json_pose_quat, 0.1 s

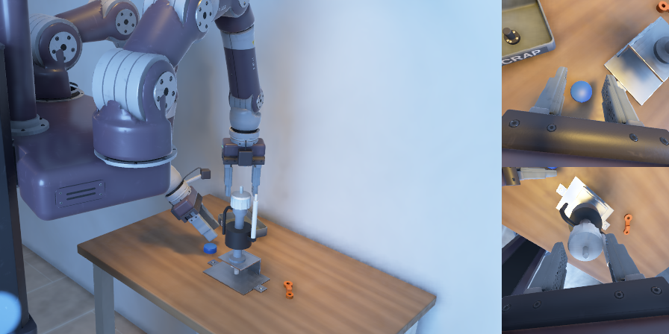R 433 10 239, 1 0 -100, 86 -50 1, 53. L 450 148 63, 51 -42 -75, -63 -78 1, 48. Base. Camera -337 -982 803, 58 72 -37, 79 -60 6
{"right": {"position": [0.433, 0.010, 0.239], "rotation": [0.001, 0.867, 0.498, 0.003], "gripper": 0.053}, "left": {"position": [0.450, 0.148, 0.063], "rotation": [0.122, 0.881, -0.312, 0.335], "gripper": 0.048}, "base": [0.000, 0.000, 0.000]}

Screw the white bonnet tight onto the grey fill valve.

{"right": {"position": [0.434, 0.010, 0.239], "rotation": [0.003, 0.749, 0.663, 0.003]}, "left": {"position": [0.450, 0.149, 0.063]}}
